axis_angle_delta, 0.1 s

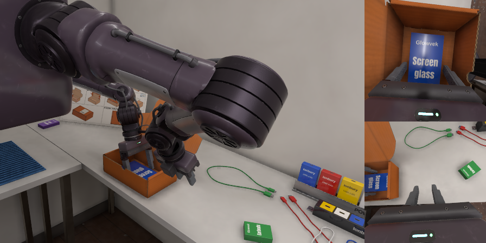R 377 -260 933, 54 0 -84, 1 -100 0, 34. L 437 -13 820, 0 -34 -94, -100 -1 0, 95. Base. Camera -207 -679 1387, 74 57 -37, 63 -77 8

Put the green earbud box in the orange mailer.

right position: 0.8 -1.9 -0.7; rotation: 0.01 0.02 1.00 3.0; gripper: 7.4
left position: 0.0 0.0 2.3
